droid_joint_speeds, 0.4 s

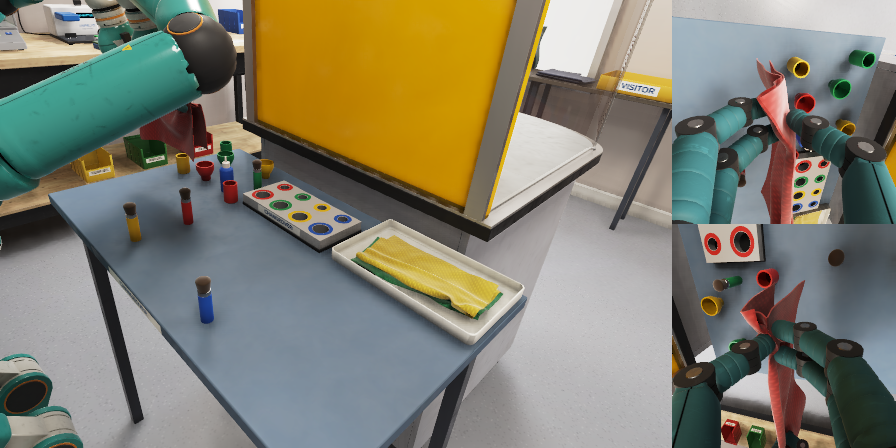R joints 136 53 -65 102 100 -103 -98, 490 -48 230, 26 -1 -97, -97 1 -26, 0, tips 0 -16 144, 12 -2 146, -12 -1 144. L joints 141 69 -78 109 -76 93 73, 499 129 214, 25 -1 -97, 97 0 25, 1, tips 0 11 144, 12 -13 145, -12 -2 146. Torso joints 343. Base. Camera 82 -841 470, 65 57 -50, 69 -72 7

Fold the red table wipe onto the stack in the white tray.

[0.00, 0.00, 0.00, 0.00, 0.00, 0.00, 0.00, 1.00, 0.000, 0.000, 0.000, 0.000, 0.000, 0.000, 0.000, 0.000, 0.000, 0.00, 0.00, 0.00, 0.00, 0.00, 0.00, 0.00, 1.00, 0.000, 0.000, 0.000, 0.000, 0.000, 0.000, 0.000, 0.000, 0.000, 0.000, 0.000, 0.000, 0.000]
